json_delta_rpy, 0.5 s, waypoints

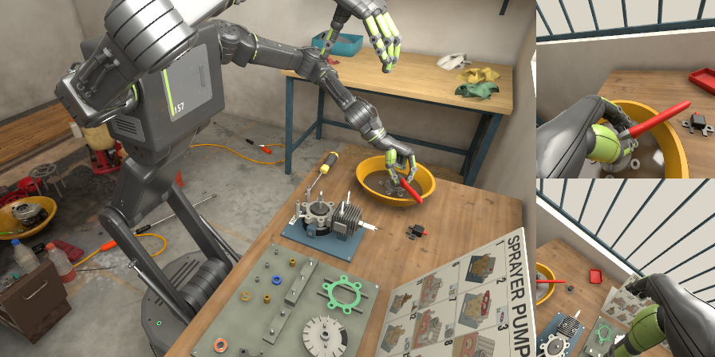R 497 6 1284, 0 0 -100, 100 0 0, 96, tips 15 -12 123, 21 106 124, 4 106 125, -13 107 122, -28 104 102. L 602 264 877, 30 -39 -87, -86 -50 -8, 7, tips 15 -39 124, 23 -61 125, 6 -61 124, -11 -43 56, -22 -42 51. Base. Camera 662 -599 1476, -40 69 -60, 87 49 -2

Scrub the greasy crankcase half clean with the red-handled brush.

{"right": {"position": {"x": 0.0, "y": 0.6, "z": 0.0}, "rotation": {"roll": 0.1, "pitch": -0.1, "yaw": 0.0}}, "left": {"position": {"x": -3.3, "y": 4.5, "z": -1.3}, "rotation": {"roll": -0.5, "pitch": -0.3, "yaw": 0.1}, "grip": 0.00, "thumb": {"thumb_x": 6.0, "thumb_y": -24.7, "thumb_z": -10.9}, "index": {"index_x": -2.1, "index_y": 14.1, "index_z": -5.1}, "middle": {"middle_x": -0.7, "middle_y": 9.1, "middle_z": -4.1}, "ring": {"ring_x": 0.8, "ring_y": 1.0, "ring_z": 0.9}, "little": {"little_x": 0.6, "little_y": 0.5, "little_z": 0.3}}, "base": {"forward": 0.6, "left": 0.0, "turn_left": 0.0}}
